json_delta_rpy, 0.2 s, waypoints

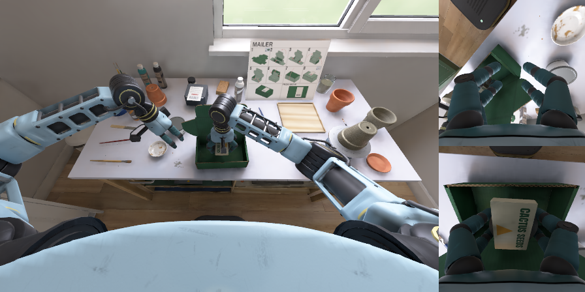R 430 -5 858, 0 0 -100, -7 100 0, 58, tips 19 -35 131, 19 40 131, -19 42 131, -19 -37 131. L 417 176 938, 2 -24 -97, 66 73 -17, 35, tips 18 25 131, 19 -26 131, -19 -25 131, -19 26 131. Base. Head 1 60. Camera 121 2 1394, 50 1 -86, 1 -100 0

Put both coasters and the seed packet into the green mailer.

{"right": {"position": {"x": 2.0, "y": -0.1, "z": -34.6}, "rotation": {"roll": -0.1, "pitch": 0.1, "yaw": -0.5}, "grip": 0.39, "thumb": {"thumb_x": -0.1, "thumb_y": 7.1, "thumb_z": -0.7}, "index": {"index_x": 0.0, "index_y": -13.8, "index_z": -0.9}, "middle": {"middle_x": 0.0, "middle_y": -13.2, "middle_z": -0.4}, "ring": {"ring_x": 0.0, "ring_y": 14.0, "ring_z": -1.9}}, "left": {"position": {"x": 0.0, "y": 0.1, "z": -0.1}, "thumb": {"thumb_x": 0.0, "thumb_y": 0.2, "thumb_z": 0.0}, "index": {"index_x": 0.0, "index_y": 0.4, "index_z": 0.6}, "middle": {"middle_x": 0.0, "middle_y": -0.6, "middle_z": 0.7}, "ring": {"ring_x": 0.0, "ring_y": 0.3, "ring_z": 0.2}}, "base": {"forward": 0.0, "left": 0.1, "turn_left": 0.0}}
